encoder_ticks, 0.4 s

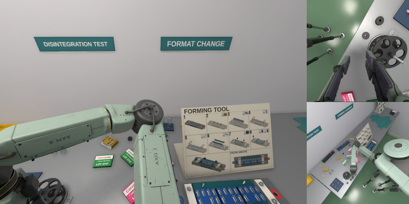R joints -10 103 -72 124 -68 97 4, 323 357 108, 0 0 -100, 72 69 0, 39. Torso joints 605. Base. Camera 245 15 540, 86 14 -49, 16 -99 0
1938,3225,1232,3460,1271,3150,2089,39,605,0,0,2048

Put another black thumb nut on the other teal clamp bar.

1939,3225,1232,3461,1271,3150,2089,39,605,-11,58,2041
